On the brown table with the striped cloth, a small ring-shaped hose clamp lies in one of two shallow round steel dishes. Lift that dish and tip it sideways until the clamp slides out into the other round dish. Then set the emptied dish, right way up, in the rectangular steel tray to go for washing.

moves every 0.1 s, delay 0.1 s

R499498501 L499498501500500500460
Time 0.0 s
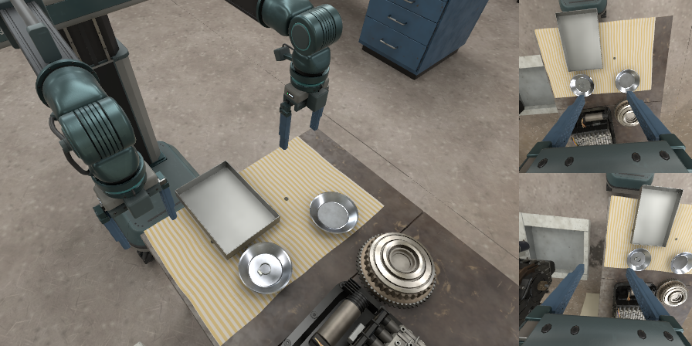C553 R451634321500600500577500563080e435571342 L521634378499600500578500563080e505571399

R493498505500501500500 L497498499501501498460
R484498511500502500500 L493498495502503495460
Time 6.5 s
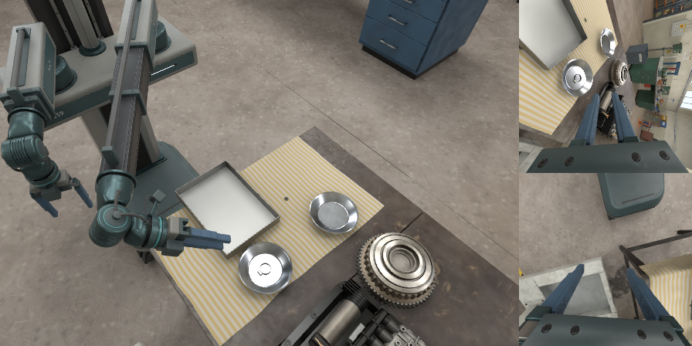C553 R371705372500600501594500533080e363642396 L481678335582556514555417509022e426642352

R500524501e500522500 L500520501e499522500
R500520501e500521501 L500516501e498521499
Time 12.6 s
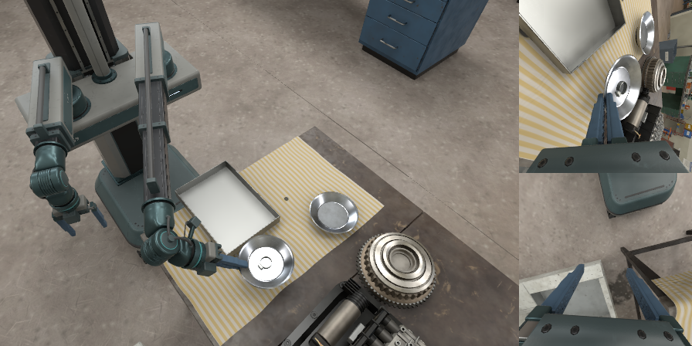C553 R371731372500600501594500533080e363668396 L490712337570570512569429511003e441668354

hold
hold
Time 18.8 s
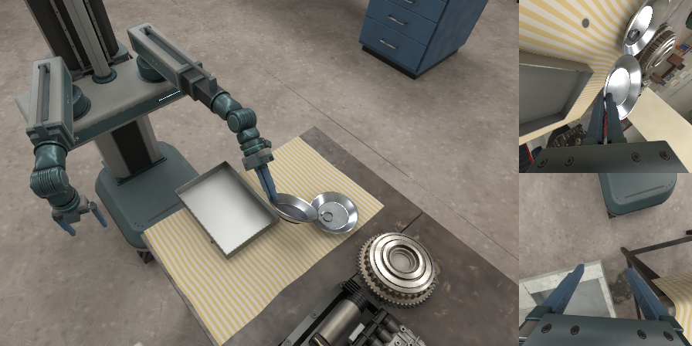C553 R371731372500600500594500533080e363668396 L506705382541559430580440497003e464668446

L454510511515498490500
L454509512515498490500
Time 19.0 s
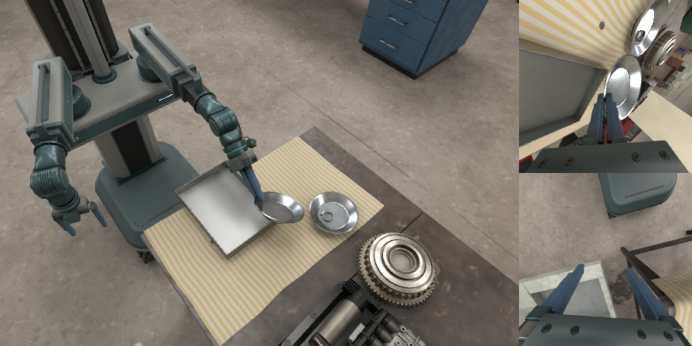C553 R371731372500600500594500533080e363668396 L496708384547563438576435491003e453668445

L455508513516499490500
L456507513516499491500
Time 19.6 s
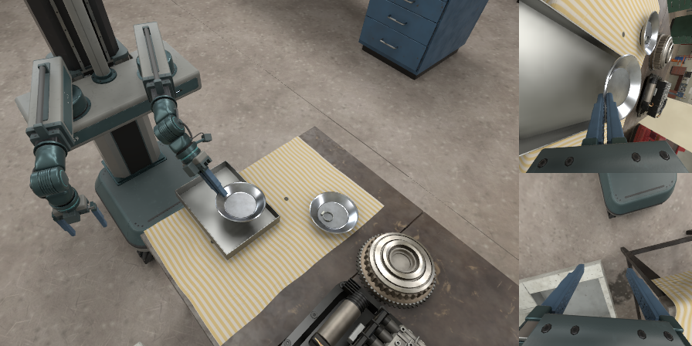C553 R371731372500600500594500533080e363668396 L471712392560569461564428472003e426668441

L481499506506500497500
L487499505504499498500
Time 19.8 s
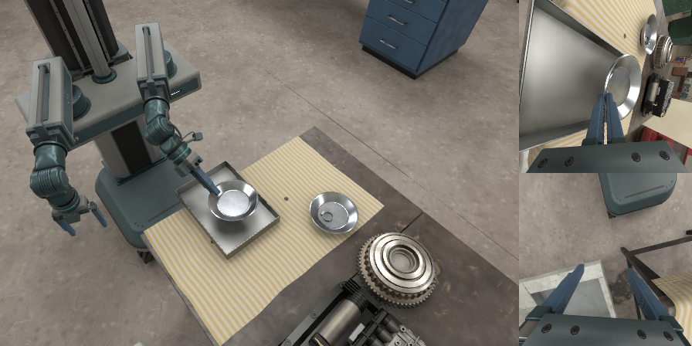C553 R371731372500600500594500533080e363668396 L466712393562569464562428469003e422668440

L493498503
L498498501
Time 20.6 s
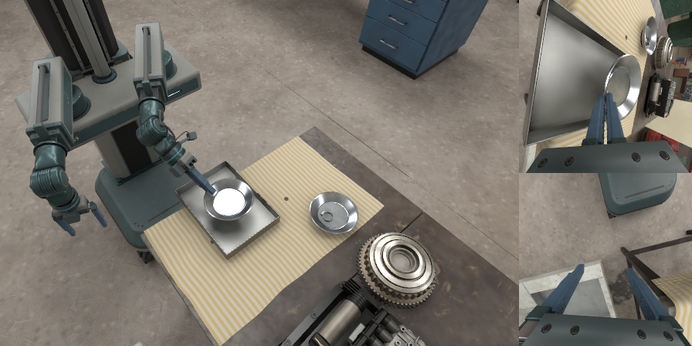C553 R371731372500600501594500533080e363668396 L465712393563570466562428468003e420668440

R500516500e500517500 L500515501e500517501
R500522500e500521500 L500521500e501521500
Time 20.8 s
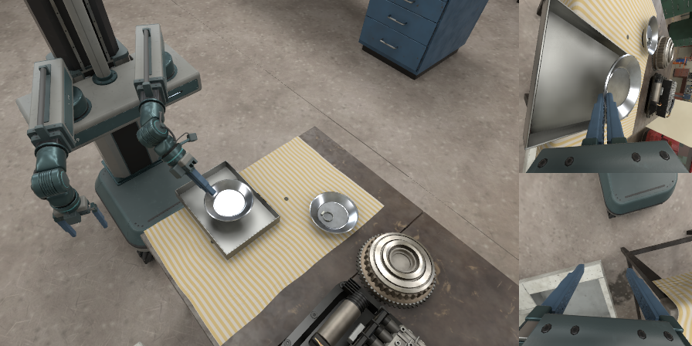C553 R371734372500600500594500533080e363670396 L465715393563570466562428468003e420670440

R500523501e500523501 L500522500e500523500
R500519501e500520501 L500518501e500520501
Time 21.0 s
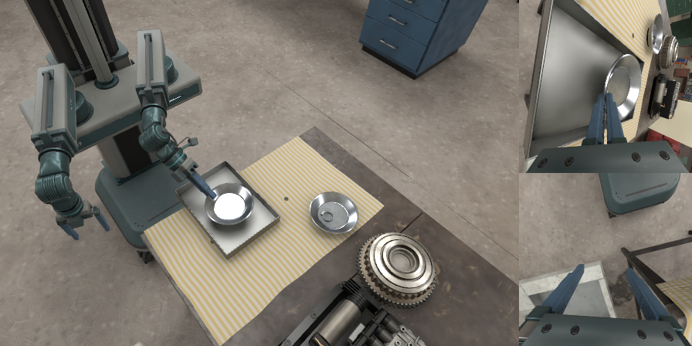C553 R371740372500600501594500533080e363677396 L465721393563570466562428468003e420677440

R500511501e500512501 L499510501e500512501
hold
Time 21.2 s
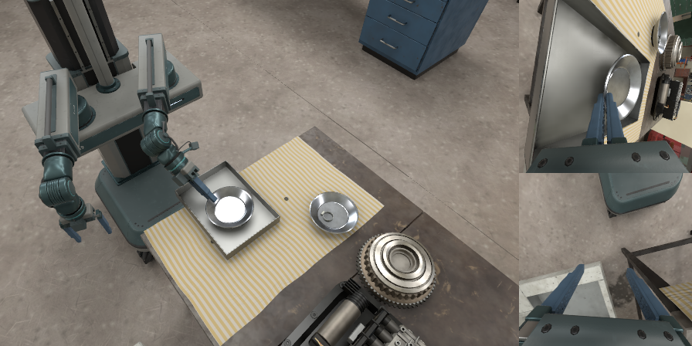C553 R371743372500600501594500533080e363679396 L465724393563570466562428468003e420679440

hold
hold
hold
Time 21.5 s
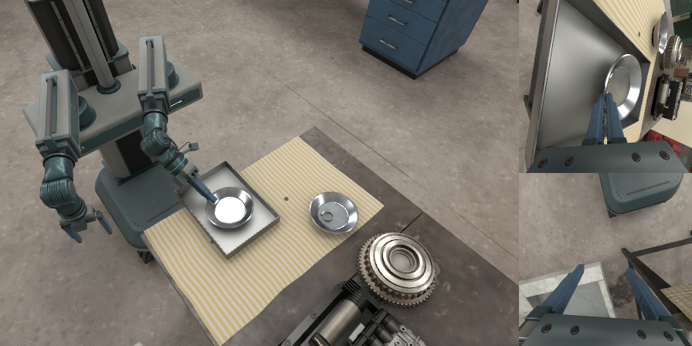C553 R371743372500600500594500533080e363680396 L465724393564569466561428468003e420680440

L500499501500501500520
hold
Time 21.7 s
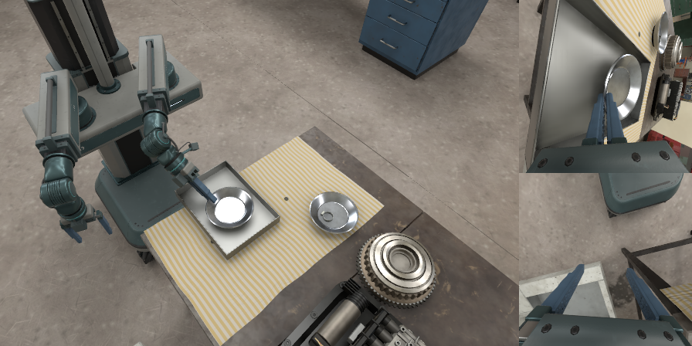C553 R371743372500600500594500533080e363680396 L465724393563569466561428468003e420680440

hold
hold
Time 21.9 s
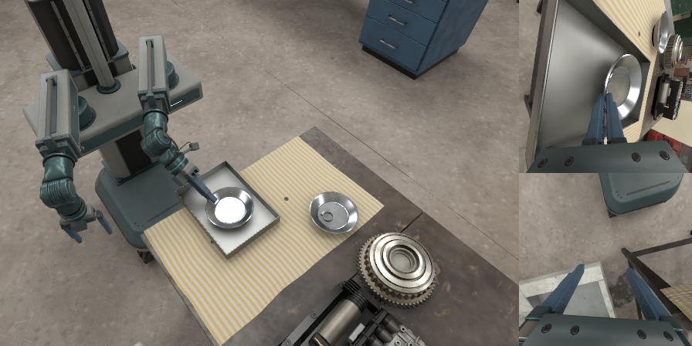C553 R371743372500600500594500533080e363680396 L465724393563569465561428467003e420680440

hold
hold
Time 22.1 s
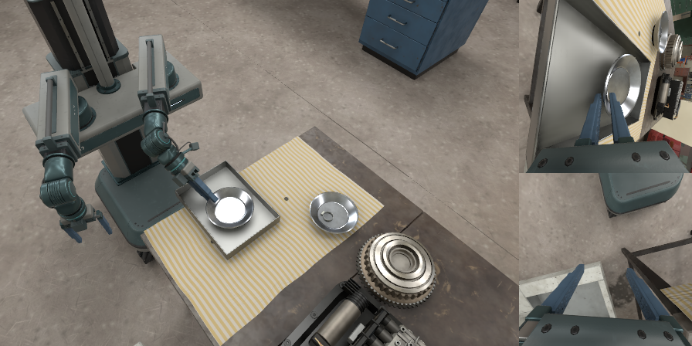C553 R371743372500600501594500533080e363680396 L465724393563569465561428467021e420680440

hold
L496496502499500498500
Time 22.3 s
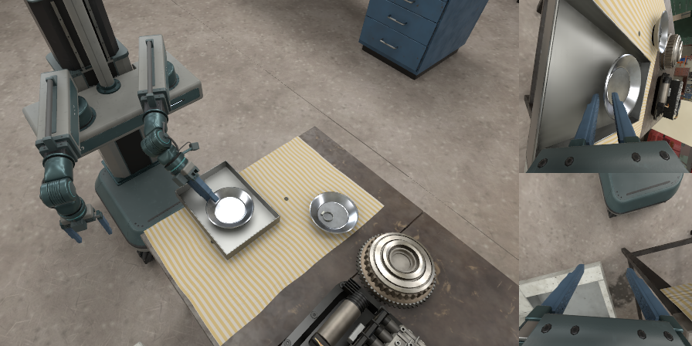C553 R371743372500600500594500533080e363680396 L465724393563569465561428467023e420680440

L493491504498500496500
L491484505496500492500
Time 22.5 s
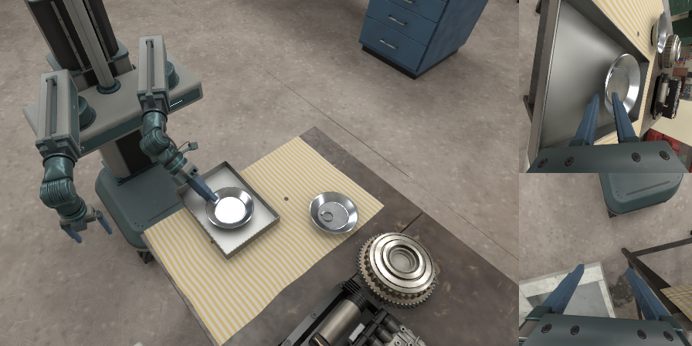C553 R371743372500600501594500533080e363680396 L463722394565567465559426468023e418680442

L492479505494500489525
L495479503495500490500
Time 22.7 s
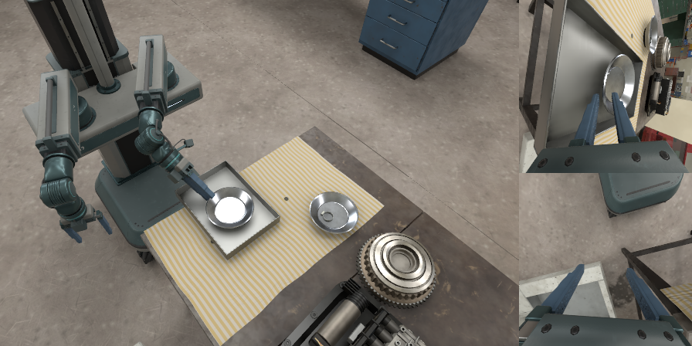C553 R371743372500600501594500533080e363680396 L461718395570560462553420471023e414680444

L499483501496500492500
R500499500 L500490500
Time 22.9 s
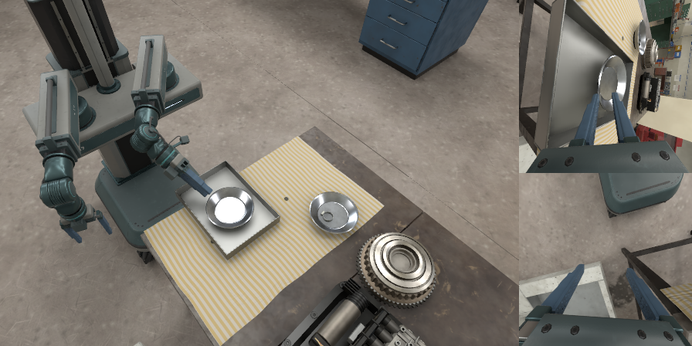C553 R371743372500600500594500533080e363680396 L461715395573556461549417473023e413680445

hold
hold
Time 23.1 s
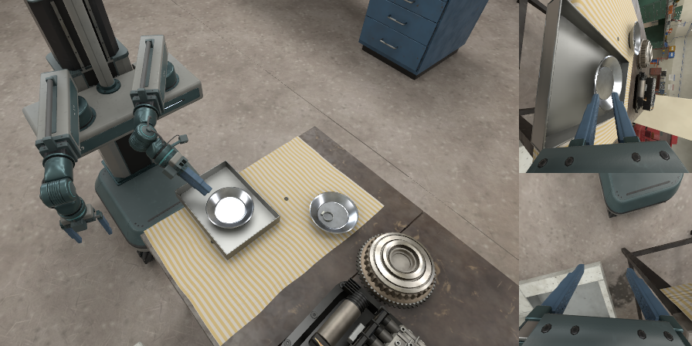C553 R371743372500600500594500533080e363680396 L461714395574554460547416474023e412680446

hold
hold
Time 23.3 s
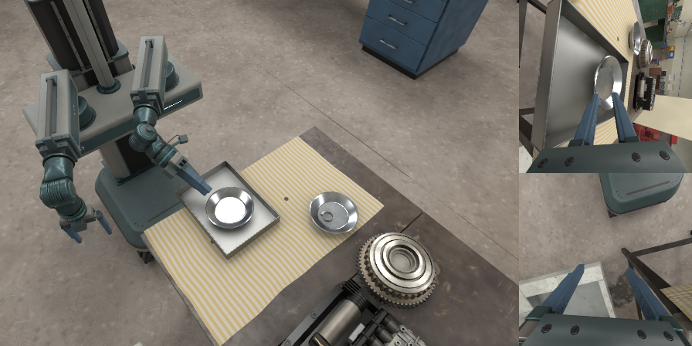C553 R371743372500600500594500533080e363680396 L461714395574554460547416474039e412680446

hold
hold
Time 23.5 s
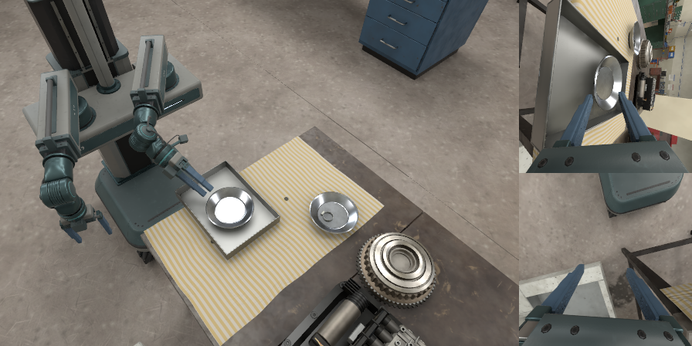C553 R371743372500600500594500533080e363680396 L461714395574554460547416474048e412680446

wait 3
L501499501
hold
hold
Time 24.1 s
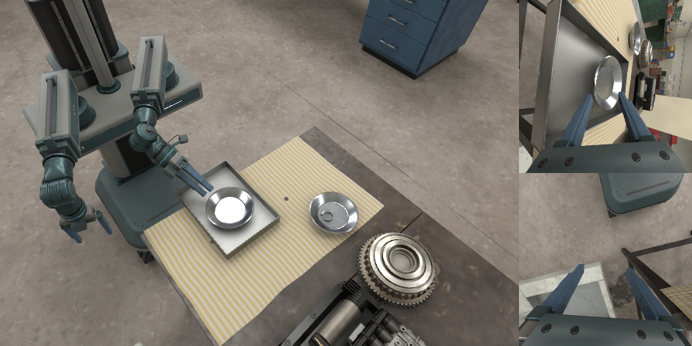C553 R371743372500600500594500533080e363680396 L461714395574554460547416474048e412680446

hold
R500497501 L500496500
R500490501e500491501 L500490500e500491500
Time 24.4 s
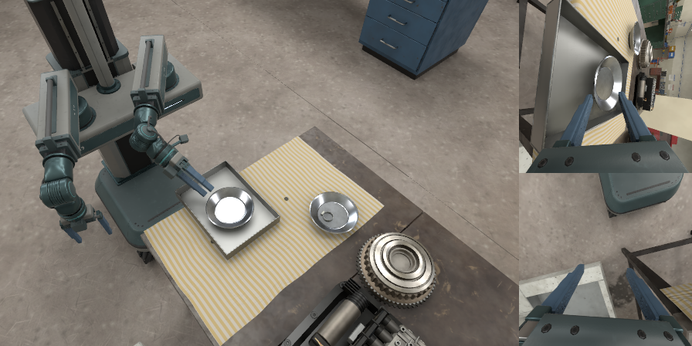C553 R371743372500600500594500533080e363680396 L461714395574554460547416474048e412680446

R500482501e500483501 L499482501e500483501
R500474500e500479500 L499474501e499479502
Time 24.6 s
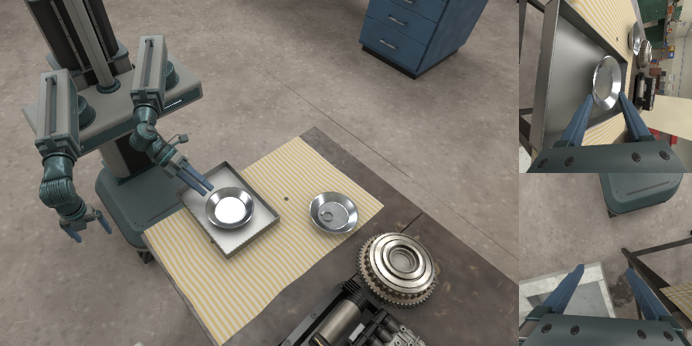C553 R371741372500600501594500533080e363677396 L461712395574554460547416474048e412677446

R500471500e500477500 L500471501e499477502
R499469501e500477501 L500470501e499477502
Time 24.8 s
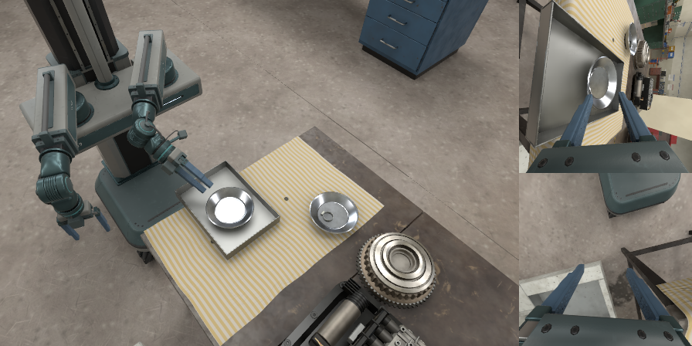C553 R371737372500600500594500533080e363674396 L461708395574553460547415474048e412674446

R499471501e500478501 L500473501e500478501
R500475501e500478501 L500478501e501478500
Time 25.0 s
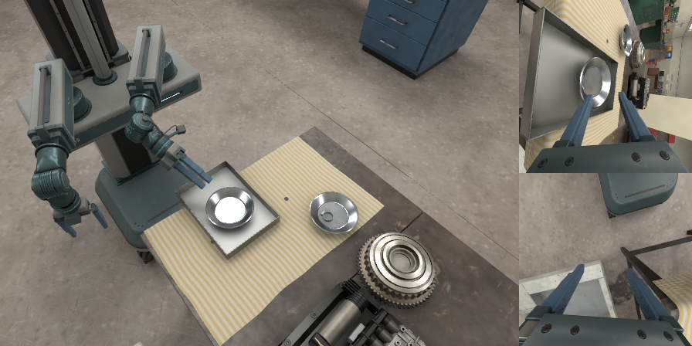C553 R371731372500600501594500533080e362667396 L461701395575552460546415475048e411667446

R500484500e501485501 L500487501e502485499
hold
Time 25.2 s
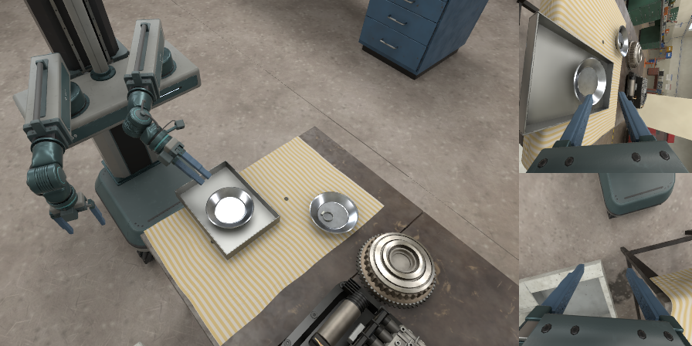C553 R371726372500600501594500533080e363663396 L461697395574554460547416474048e412663446

L500500500
hold
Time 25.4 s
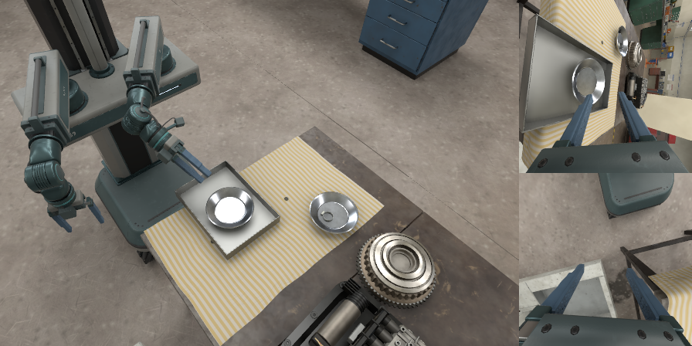C553 R371725372500600500594500533080e363663396 L461696395574554460547416474048e412663446

hold
hold
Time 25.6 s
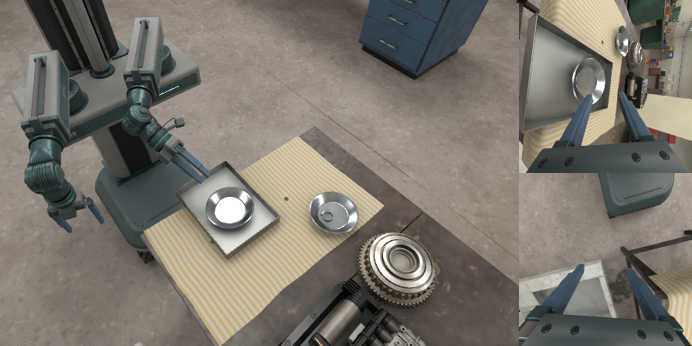C553 R371726372500600500594500533080e362663396 L461697395574554460547416474048e412663446

hold
hold
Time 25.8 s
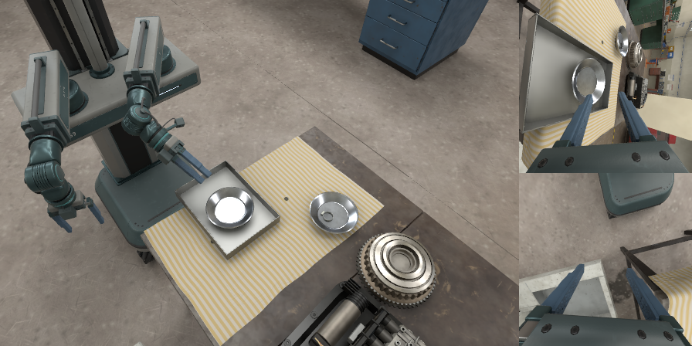C553 R371726372500600500594500533080e362663396 L461697395574554460547416474048e412663446

hold
hold
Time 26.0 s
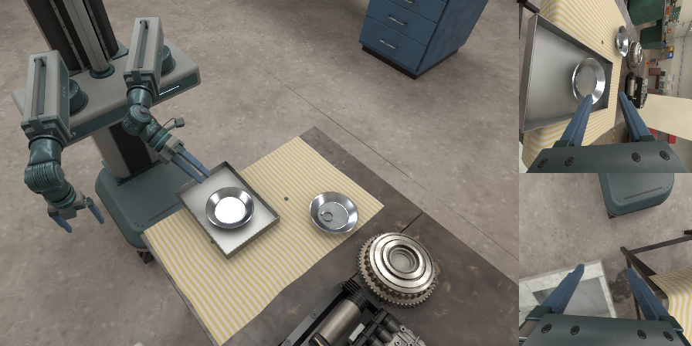C553 R371726372500600500594500533080e362663396 L461697395574554460547416474048e412663446

hold
hold
